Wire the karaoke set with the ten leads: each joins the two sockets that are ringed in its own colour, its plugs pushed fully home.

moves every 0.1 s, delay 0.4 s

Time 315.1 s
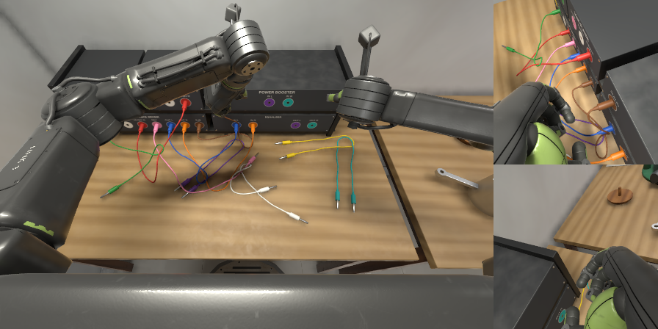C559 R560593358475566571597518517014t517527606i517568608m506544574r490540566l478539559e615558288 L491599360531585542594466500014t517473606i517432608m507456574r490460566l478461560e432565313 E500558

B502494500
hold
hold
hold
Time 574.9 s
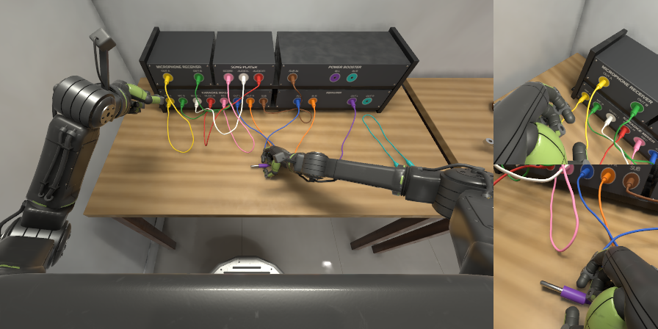C559 R514660346447585493486500599015t517526606i517567607m506544574r490541566l478539560e603589288 L442594358552566554581482444015t517474607i517432608m506456574r490460566l479461559e401605270 E500558

Ri501495500 L500499499
Ri500496501
Ri500496501
Rt499497501i500496501
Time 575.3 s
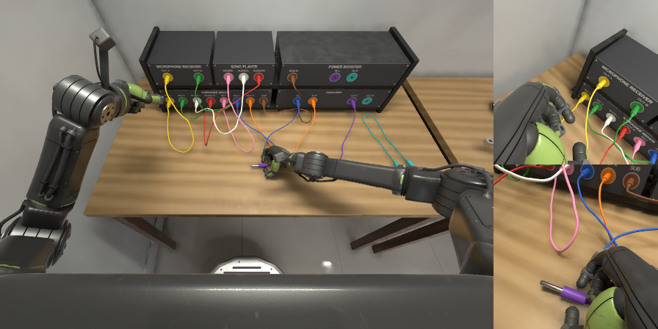C559 R514660346447585493486499599014t518526606i517567607m506544574r490541566l478539560e603589288 L442594359552566554581482444015t517474607i517432608m506456574r490460566l479461559e401605270 E500558

Ri500495500
Ri501495500
Ri501495500
Ri500495500
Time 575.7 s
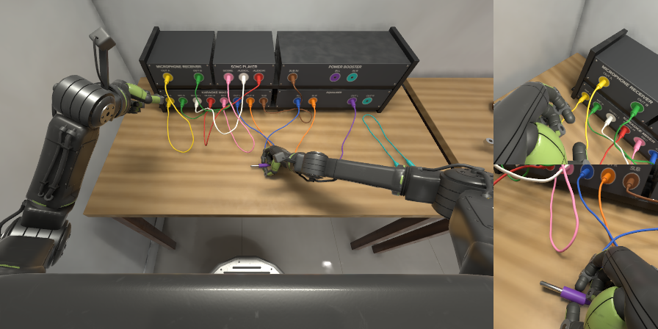C559 R514660346447585493486499599007t518531606i518562608m506544574r490541566l478539560e603589288 L442594358552566554581482444015t517474607i517432608m506456574r490460566l479461559e401605270 E500558

Ri500496501
Rt500501500i500499499
Rt500504499i501497498m500500498r500500498l501500498
Rt500505499m500500497r500500497
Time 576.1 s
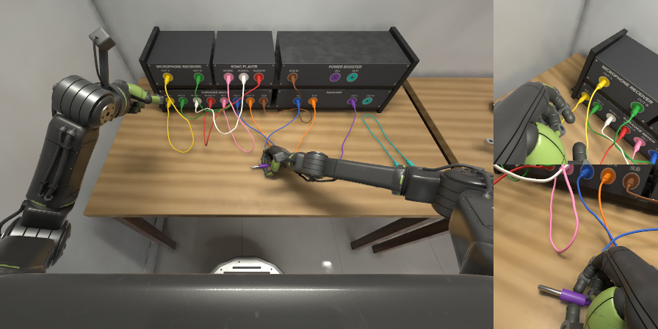C559 R514660346447585493487499599006t518530606i519557608m506544574r490541566l478539560e603589288 L442594358552566554581482444015t517474607i517432608m506456574r490460566l479461559e401605270 E500558

Rl501500497
Rt499503499i500496499m500500497r500500497
Rm500500497r500500497l500500498
Rm500500497l500500498
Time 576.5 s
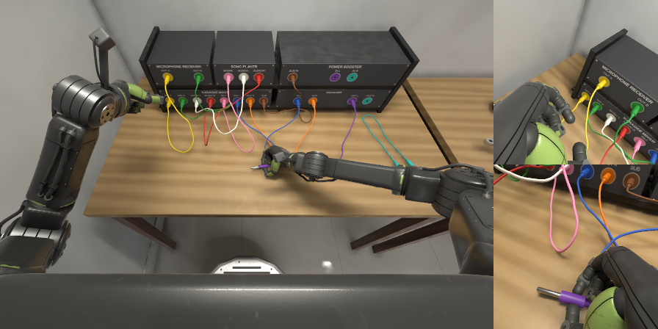C559 R514660346447585493486500599004t518530606i519555607m507544574r490541565l478539559e603589288 L442594358552566554581482444015t517474607i517432608m506456574r490460566l479461559e401605270 E500558

Rm500500497r500500497l500500498
R501501498t500510495i502489494m500500497r500501498l500501498
R501499499t502521488i505480486
R500494499500501500500t504529479i507472475r499501499l500501499e501502497
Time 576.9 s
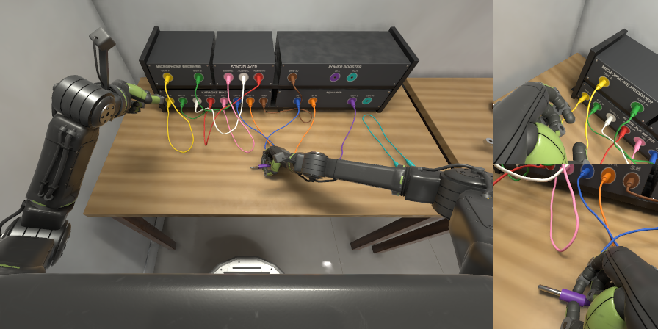C559 R514660346447585493486500599002t518532606i519555607m507544570r490540562l479539557e603589288 L442594359552566554581482444015t517474607i517432608m506456574r490460566l479461559e401605270 E500558

R500487500500502500500t504529478m500501498r499501498l500501498e503502495
R503476501499506500500t503527481i506473478m500500497e506499494
R508464503499514500500t502523485i506476482r500501497l500501498e509496494
R512454505498521500500t501518489i505478486m500500497l500501498
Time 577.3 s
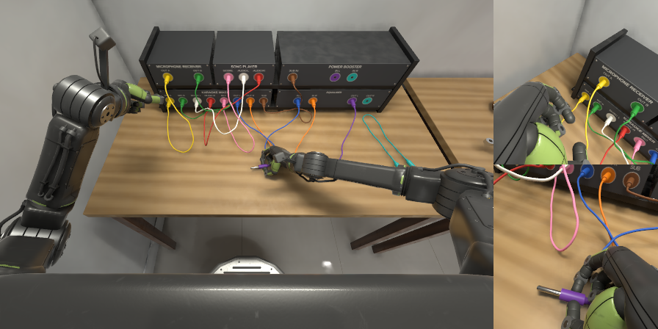C559 R514660346447585493487500599001t518534606i520555608m507544566r490541559l479540554e603589288 L442594358552566554581482444015t517474607i517432608m506456574r490460566l479461559e401605270 E500558

R515447506498526500500t500515491i504481488r500501498
R518444508497530500500t501518488i505479485m500501499r500501499e503488506
R521447509497531500500t502521486i506476481e499485512
R527457512497531500500t502524483i506474478
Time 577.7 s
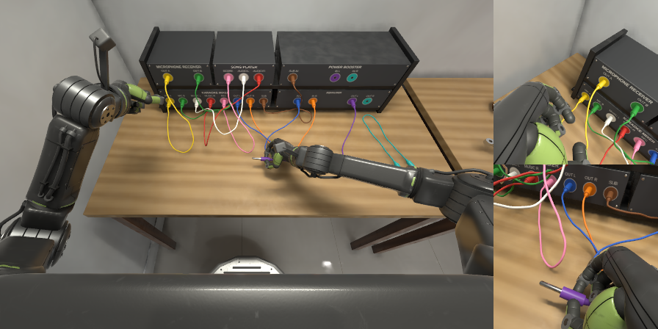C559 R516651347447585498498501600000t519535606i519555608m507544563r490542557l478541552e606589285 L442594358552566554581482444015t517474607i517432608m506456574r490460566l479461559e401605270 E500558

R536471517497530500500t503527480i508472475
R544484521497530501500t503529477i508470472m500500501
R550493525497531502500
R553497526498531502500t503527479i508471474
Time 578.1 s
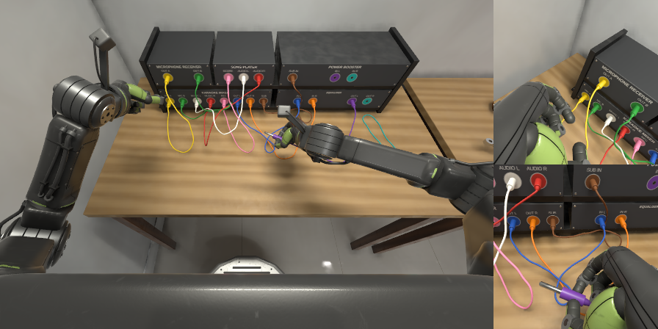C559 R525626352451585519545506589001t519534606i519555609m507545562r490543555l478542550e608585286 L442594358552566554581482444015t517474607i517432608m506456574r490460566l479461559e401605270 E500558

R554499526498531501500t502524483i507473477
R553499526498531502500
R551497526499530502500t503527479i508471473
R546498525499527502500t503528478i508470472
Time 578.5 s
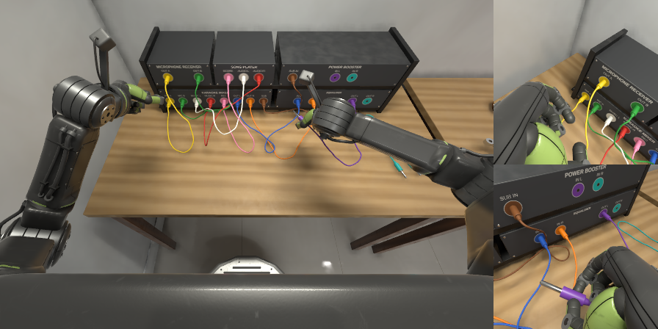C559 R546620363461585536580511559000t519535606i519556608m507545563r490543555l478542550e608582288 L442594358552566554581482444015t517474607i517432608m506456574r490460566l479461559e401605270 E500558

R536500525499521502500e489492514
R523500521500514501500e490489515
R511500515e492491512
R504501508500502499500t502526480i508470473e494495507
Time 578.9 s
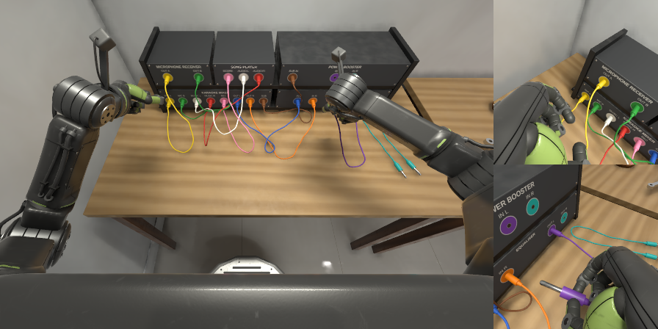C559 R569620375478585547597516517000t519535606i519556608m507545563r490543555l478542550e606580290 L442594358552566554581482444015t517474607i517432608m506456574r490460566l479461559e400605270 E500558

Rt502523484i507473478m500501499r500501499
Rt501519488i506476482m500501498l500501499
Rt500515491i505479486
Rt499512493i504482488l500500499
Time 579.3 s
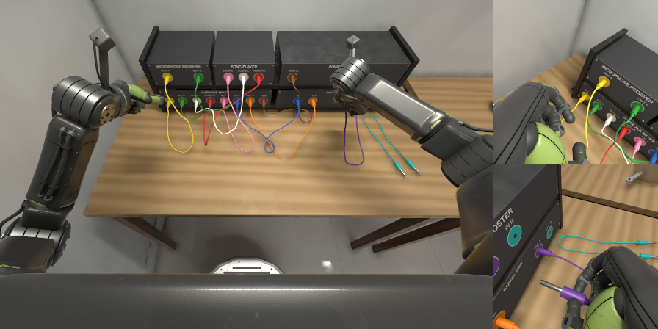C559 R578621384485585550598517500000t519536606i519556608m507545563r490543555l478542550e603577295 L442594358552566554581482444015t517474607i517432608m506456574r490460566l479461559e400605270 E500558

Ri504482488l500499500
R499498500m500499501r500500501l501499501
hold
R499499499
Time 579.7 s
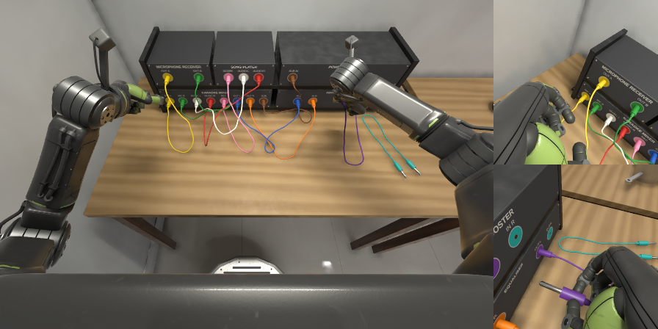C559 R578621384486586550599517500001t519535606i519556608m507546561r490544554l478543550e602576296 L442594358552566554581482444015t517474607i517432608m506456574r490460566l479461559e400605270 E500558

hold
hold
hold
R499498503
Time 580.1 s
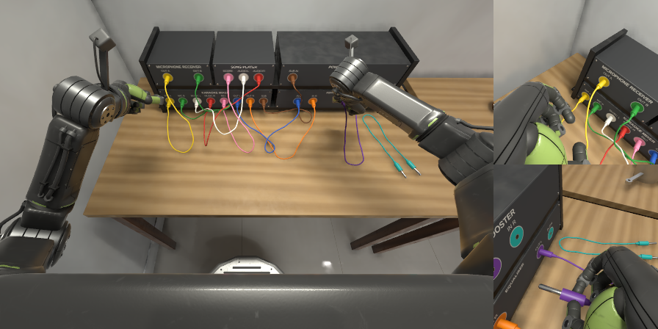C559 R578621385486586550599517500001t518534607i519555608m507545562r490544555l478542550e602576296 L442594358552566554581482444015t517474607i517432608m506456574r490460566l479461559e400605270 E500558

R499497508499501501500
R499496516497501501500
R499495523496501500500
R499496524496501500500
R499496521497501500500t501516491i504481487m500500501
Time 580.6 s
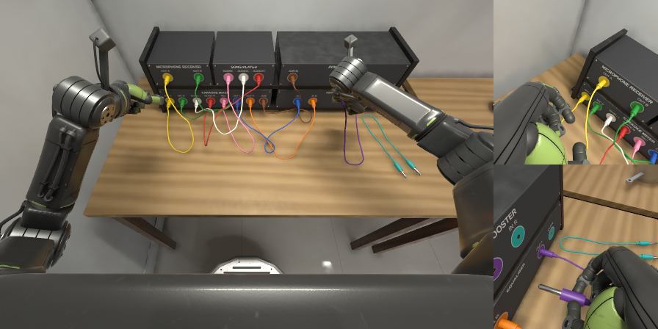C559 R578621386485586549599517500001t518534607i519555608m507545562r490544555l478542550e601576297 L442594358552566554581482444015t517474607i517432608m506456574r490460566l479461559e400605270 E500558

R500496515t502519489i505479484
R500497508t503522486i506476481
Rt502518489i505479485m500500499
Rt501514492i504483488
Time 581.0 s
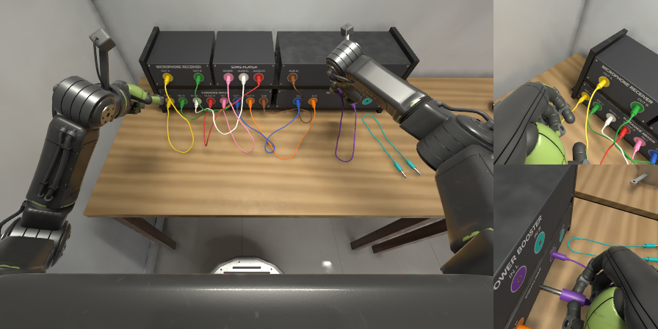C559 R578620395485588544598518497001t518534607i519555608m507545562r490544555l478542550e593573303 L442594358552566554581482444015t517474607i517432608m506456574r490460566l479461559e401605269 E500558

R501499499
hold
hold
hold
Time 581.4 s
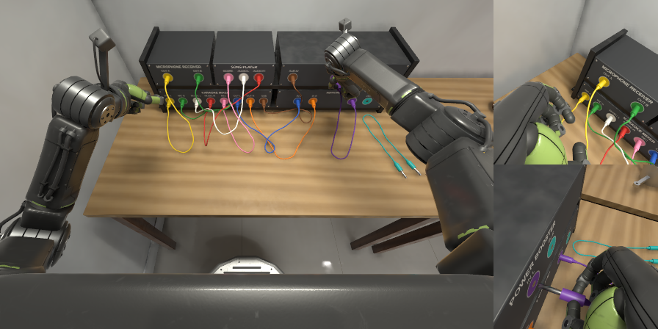C559 R577619399486589544598517497001t518534607i519555608m507545562r490544555l478542550e588572306 L442594358552566554581482444015t517474607i517432608m506456574r490460566l479461559e401605269 E500558

R500498500499500500500
R500498502
R500499505499500500500
R500499506499500500500
R499498507
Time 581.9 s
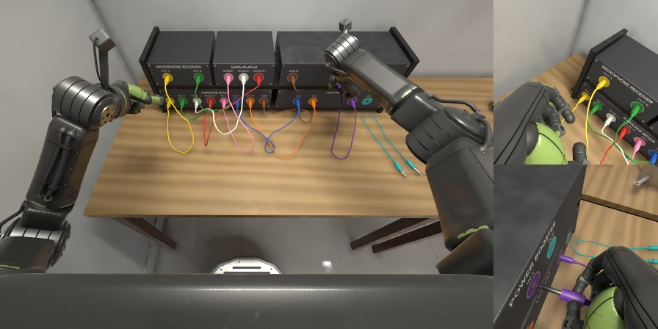C559 R578620399486589544598517497001t518534607i519555608m507545562r490544555l478542550e588572306 L442594358552566554581482444015t517474607i517432608m506456574r490460566l479461559e400605269 E500558

R500499508
R499499509
R499498510501500500500e483491508
R499497512503500500500t503517490i505480485m500500501
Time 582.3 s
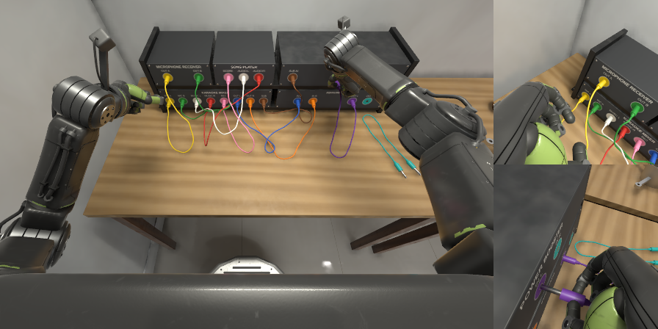C559 R577620401486590542598517496001t518534607i519555608m507545562r490544555l478542550e584570308 L442594358552566554581482444015t517474607i517432608m506456574r490460566l479461559e400605269 E500558

R499497511t503521487i506478482
R499497510503500500500t504523485i506475480
R499497509t506526481i507474478
R499497508t507528479i507472475
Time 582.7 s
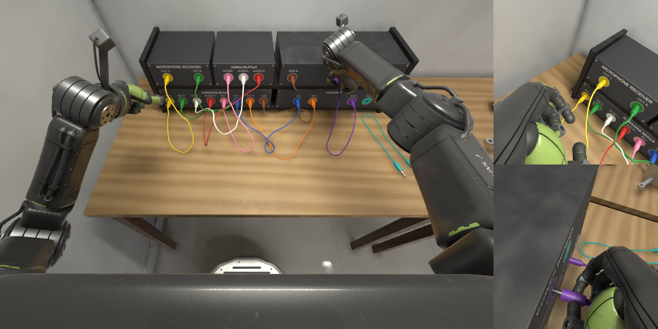C559 R577620406486589542598517496001t517534606i519555608m507545562r490544555l478542550e578568311 L442594358552566554581482444015t517474607i517432608m506456574r490460566l479461559e400605270 E500558

Rt508529478i508471474
hold
hold
R500497508
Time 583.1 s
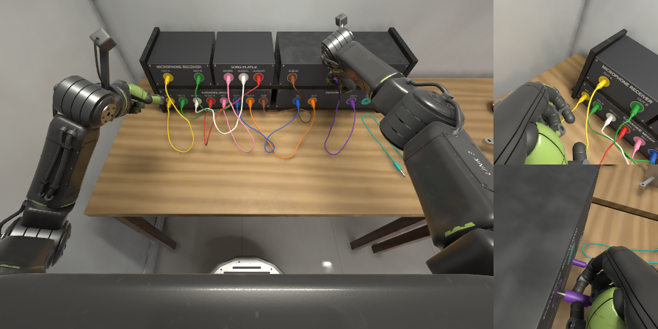C558 R578620408487589545598517495000t514535605i519555608m507545562r490544555l478542550e575567313 L442594359552566554581482444015t517474607i517432608m506456574r490460566l479461559e401605271 E500558

R500497510
R500497513
R500497514
R500497510
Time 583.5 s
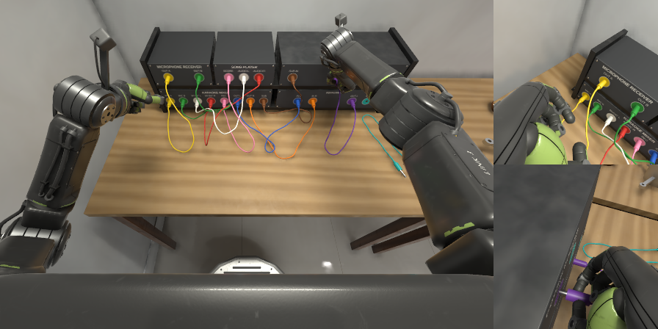C558 R577620408487588545598517495000t513537605i518557608m507545562r490544555l478542550e575567313 L442594359552566554581482444015t517474607i517432608m506456574r490460566l479461559e401605271 E500558

R501496506
R501496506
hold
hold
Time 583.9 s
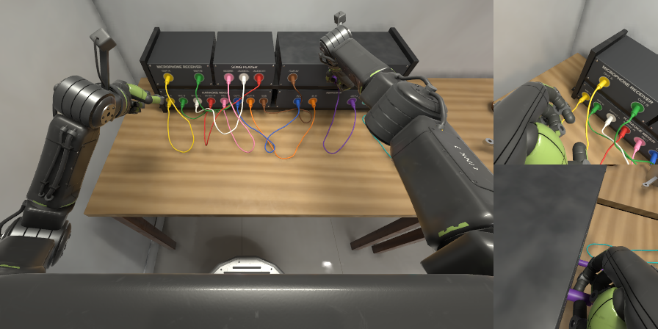C558 R577620411487589545598517495000t512538604i518558608m507545562r490544555l478542550e568565315 L442594359552566554581482444015t517474607i517432608m506456574r490460566l479461559e401605271 E500558

hold
hold
hold
R501496508
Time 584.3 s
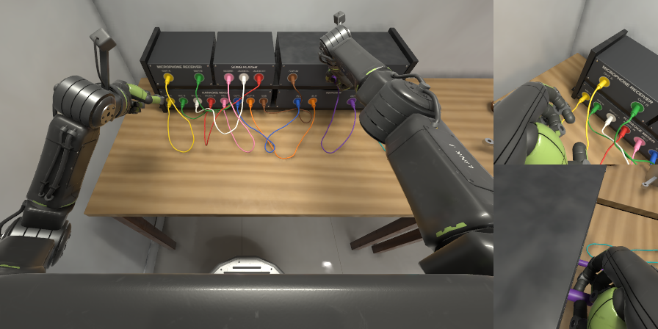C558 R577620412487588545598517495000t512538604i518558608m507545562r490544555l478542550e565565316 L442594359552566554581482444015t517474607i517432608m506456574r490460566l479461559e401605271 E500558

Re468488504
hold
R501496505
hold
hold
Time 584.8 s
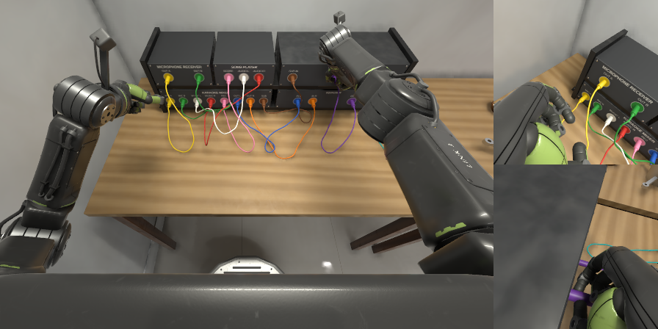C558 R577620412487588545598517495000t511538604i518558608m507545562r490544555l478542550e562564316 L442594359552566554581482444015t517474607i517432608m506456574r490460566l479461559e401605271 E500558

hold
hold
R501497504t506514492i504481489e516502499
R501497501500499500500t500499500i500499500
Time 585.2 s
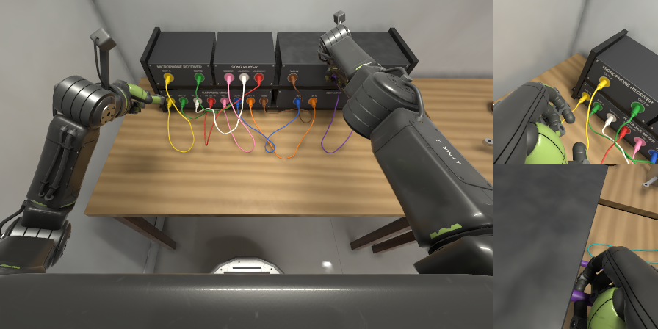C558 R577620412487589545598517495000t511538604i518558608m507545562r490544555l478542550e557562317 L442594359552566554581482444015t517474607i517432608m506456574r490460566l479461559e401605271 E500558

R501498497t500498500i500502500
R500500494499500500500t500496499i500504499
R500501493t501491500i499509499m500499503r500499502l500499501
R500500493t504488503i499510499m500499507r500497504l501498505
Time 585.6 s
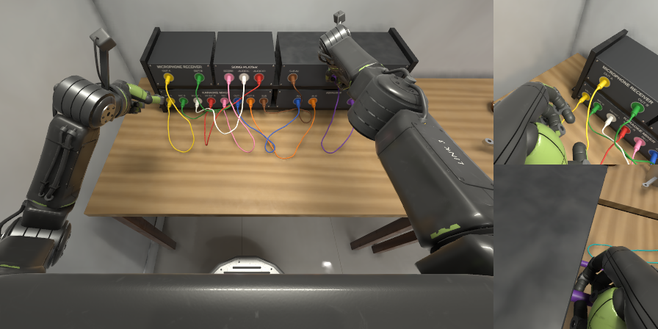C558 R577620412488588545598517495000t511537604i518558608m507545562r490544555l478542550e560563316 L442594359552566554581482444015t517474607i517432608m506456574r490460566l479461559e401605271 E500558

Rt505493502i499507499m500499507r500498504l500498504
R501498496i500501500r500498507l501498506
R500499497t503501500m499500505l500499504
R501498496m499500506l501499504
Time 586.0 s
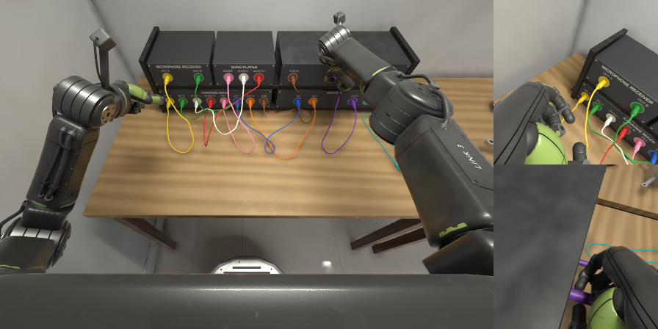C559 R577620409488589544598516494009t511530604i518564608m507544564r490543556l478542551e569565313 L442594358552566554581482444015t517474607i517432608m506456574r490460566l479461559e401605269 E500558

R501497494502499500500m500499504r500500502
R502495491503498500500m500500503r500500502
R503494489503498500500m500501500l500500501
R503493488503498500500m500501500
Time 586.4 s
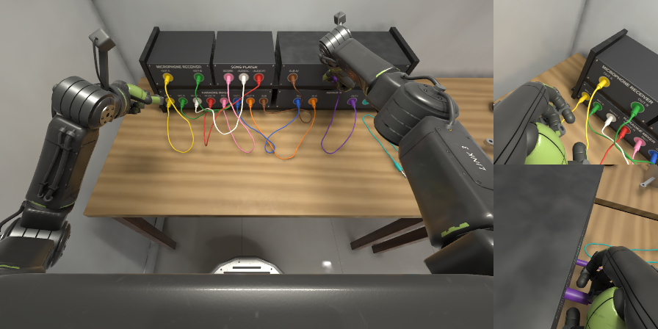C559 R577620409488589544598517494015t516526606i517568608m506543571r490540564l479539557e572565313 L442594358552566554581482444015t517474607i517432608m506456574r490460566l479461559e401605269 E500558

R501495490503498501500
R500496494
R500498497
hold
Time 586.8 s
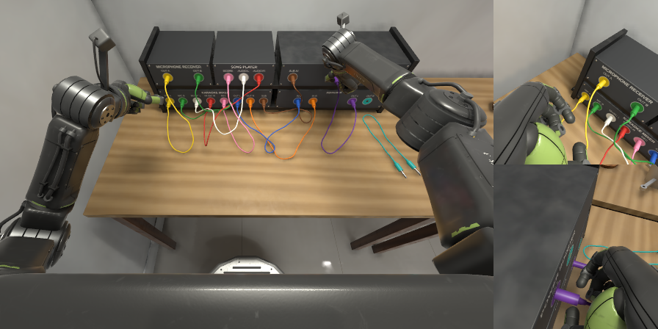C559 R578618406487587548599516497014t517526606i517568608m506544574r490540566l479539559e581566310 L442594358552566554581482444015t517474607i517432608m506456574r490460566l479461559e400605269 E500558

hold
hold
R500499500
R500500502
R499502505
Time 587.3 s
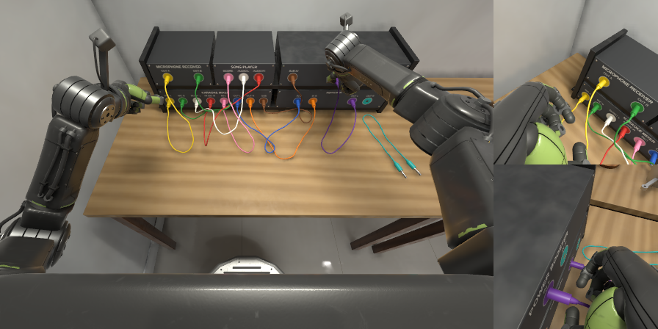C559 R578617404485586549598517499015t517526606i517568608m506544574r490540566l479539560e587567308 L442594358552566554581482444015t517474607i517432608m506456574r490460566l479461559e401605269 E500558

R499504506
R499503505
R500501503
R500500501
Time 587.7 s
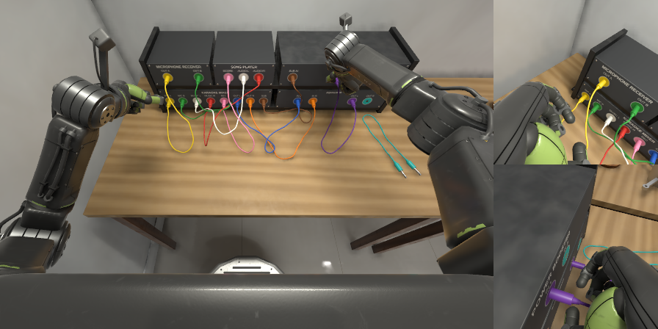C559 R578618405485586549598517499015t517526606i517568608m506544574r490540566l479539560e586567309 L442594358552566554581482444015t517474607i517432608m506456574r490460566l479461559e400605270 E500558

hold
hold
hold
hold
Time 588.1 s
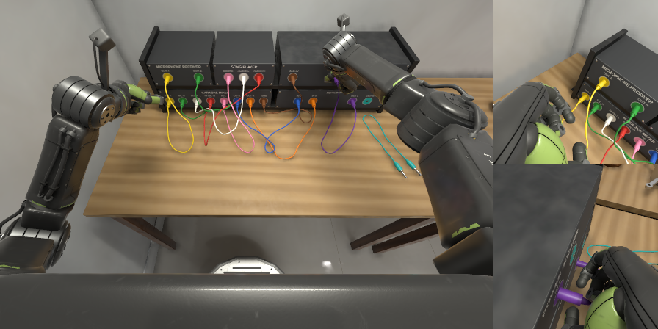C559 R577619407485586549598517499015t517526606i517568608m506544574r490540566l479539560e582567310 L442594358552566554581482444015t517474607i517432608m506456574r490460566l479461559e401605269 E500558

Rt500505500i500495500
hold
Ri500495500
Ri501495500
R500498499i501495500
Rt501501500i501495500
Rt500503500i500495500
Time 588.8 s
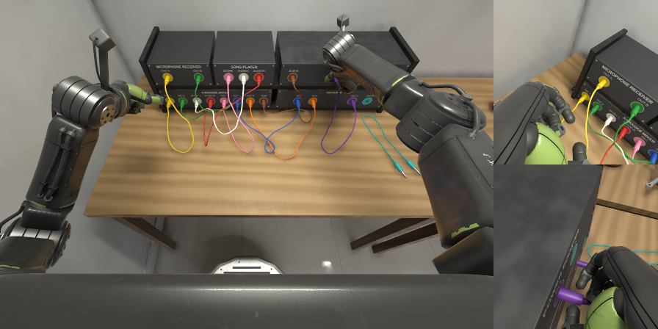C559 R577619407485586549598517499010t517529606i517564608m506544574r490540566l479539560e582567310 L442594358552566554581482444015t517474607i517432608m506456574r490460566l479461559e401605269 E500558

Rt500504500i500495500
Rt500503500i500500499
Rt501501499i501497498m500500499
Rt501502498i501496497m500500497r500500497l501500498
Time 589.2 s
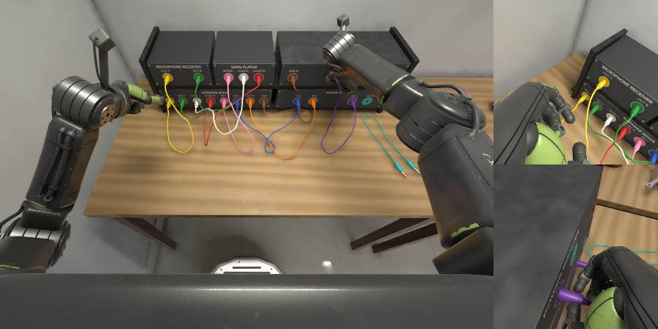C559 R577619407485586549598517499005t517531606i519559608m506544574r490540566l479539560e582567310 L442594358552566554581482444015t517474607i517432608m506456574r490460566l479461559e401605269 E500558

hold
Rt500503499i501495498m500500497l501500497
Rt500503499m500500497r500500497l501500497
Rm500500497
Rt500506497i501492496m500500497r500500497l500500498
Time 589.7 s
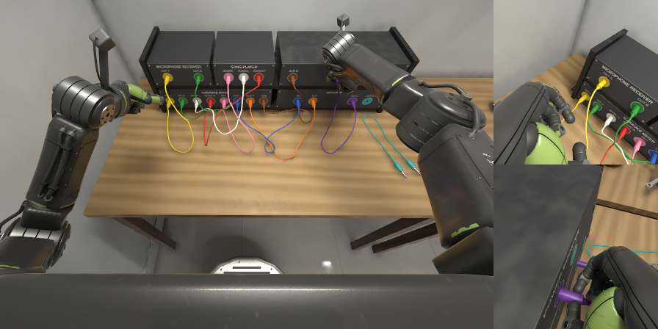C559 R577619407485586549598517499002t518533606i519557608m506544573r490540564l479539559e581567310 L442594358552566554581482444015t517474607i517432608m506456574r490460566l479461559e401605269 E500558

Rt502516491i503484489m500500497r499501498l500501499
Rt503526482i505475480m500500497l500501499
Rt504530477i507472475m500500497r499501498l500501498
R499499500501500500500i508471474m500500497r500501498
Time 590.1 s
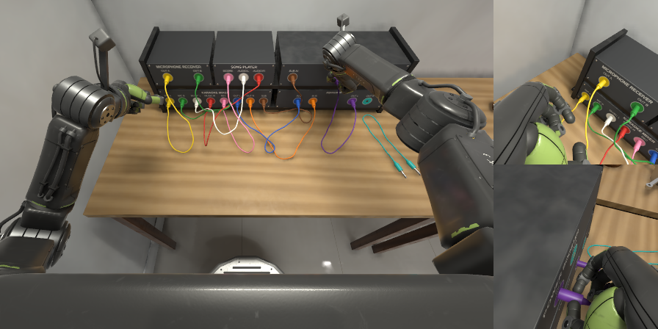C559 R577619407485586549598517499002t518534606i519557608m506544569r491540561l480539555e582567310 L442594358552566554581482444015t517474607i517432608m506456574r490460566l479461559e400605269 E500558

R499499502t505531476m500501498r500501498l500501498
R499499504i508470473m500501498r500501498
R499499507t505529477l500501499
R500499510
R500499511r500501499l500501499
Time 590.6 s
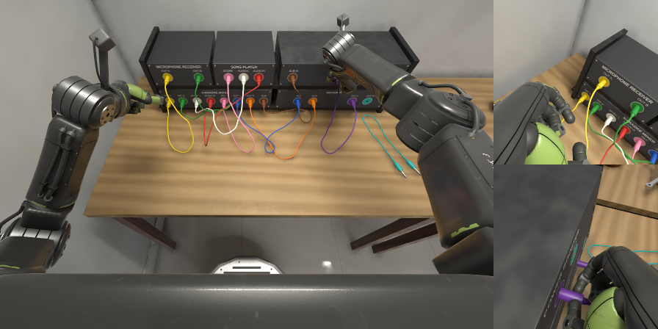C559 R577619408485586549598517499001t517535606i518558608m506544565r490541559l479540553e581567310 L442594358552566554581482444015t517474607i517432608m506456574r490460566l479461559e400605270 E500558

R501499511
hold
hold
hold
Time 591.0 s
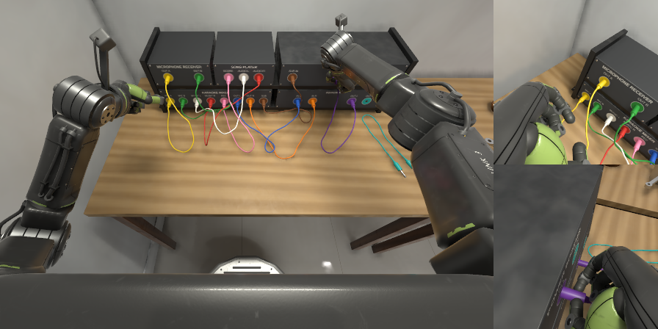C558 R577619410486586549598517498000t516537604i518559609m506545563r490542557l478541552e578567313 L442594359552566554581482444015t517474607i517432608m506456574r490460566l479461559e401605271 E500558

R501498509
R501498510
R501498511t508526481i508468474
hold
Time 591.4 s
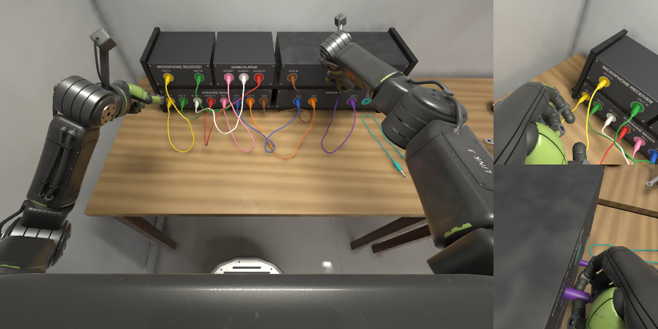C558 R577620411486586549598517498000t514538604i518559608m506545563r490543556l478542551e576566314 L442594359552566554581482444015t517474607i517432608m506456574r490460566l479461559e401605271 E500558

hold
hold
R501499504t505515492i504481489
R500499499501499500500t501500500i500499500
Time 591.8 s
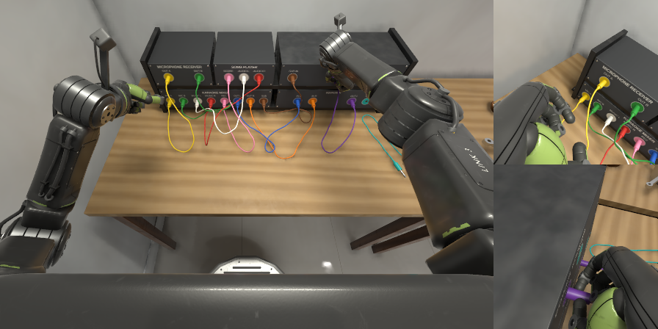C558 R577620412486586549598517497000t513538603i518560608m506545563r490543556l478542551e574566314 L442594359552566554581482444015t517474607i517432608m506456574r490460566l479461559e401605271 E500558

R499499498t500498500i500502500
R499500498t500496500i500504500
Rt500490502i499508499m500499503r500499502l500499501
R500498497t503488503i499508499m500499507r500499504l500500503
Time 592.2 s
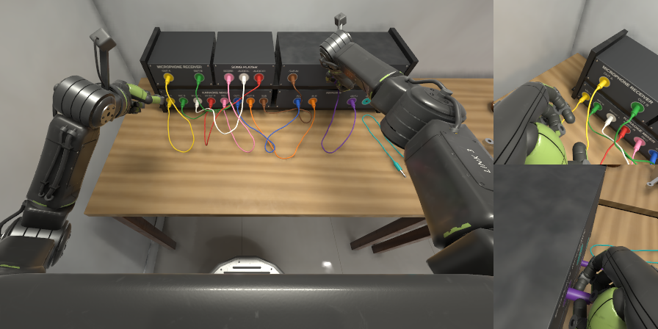C558 R577620411486586550598517498000t512538603i518559609m506545563r490543556l478542551e575566314 L442594359552566554581482444015t517474607i517432608m506456574r490460566l479461559e401605271 E500558

R500496496t504493502i499505499m500498508l500499503
R501495495i500501500m500499507r500499507l501498506
R502491492i500499500m500500505r500499505
R502487487r500499505l500500503
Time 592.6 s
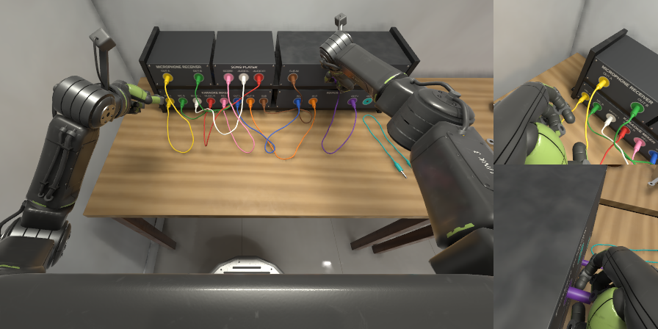C559 R576620409486585550598517498009t512531605i518566608m506544564r490542557l478541552e578567311 L442594358552566554581482444015t517474607i517432608m506456574r490460566l479461559e401605269 E500558

R502486477499500500500t501500500i500499500l500500502
R502488466
R502493454
R501498445500500500500
